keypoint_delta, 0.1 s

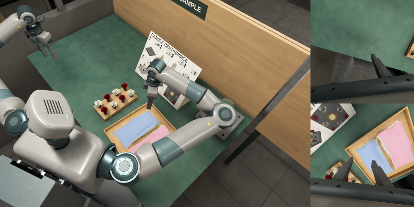R -23 918 603, -14 99 -1, -7 -2 -100, 63. L -594 839 860, 0 100 0, 92 0 -39, 61. Base. Camera 1078, 1 84 54, 100 -1 0

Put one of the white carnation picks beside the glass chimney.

R486495505517502500519503500 L500501500 B500500500
